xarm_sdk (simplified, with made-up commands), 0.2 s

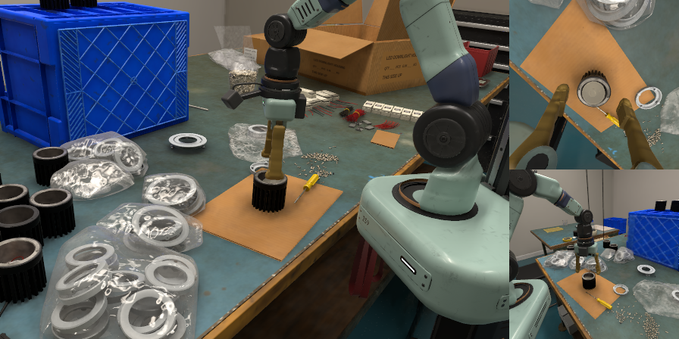R 230 -220 853, 1 0 -100, -23 -97 0, 79. Camera 487 462 1169, -28 -86 -42, -96 28 7
arm.set_servo_cartesian([230.0, -220.0, 852.9, 179.9, -0.4, -13.2])
arm.set_gripper_position(669)

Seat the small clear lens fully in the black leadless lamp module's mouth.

arm.set_servo_cartesian([229.1, -219.9, 852.2, 180.1, -0.2, -13.3])
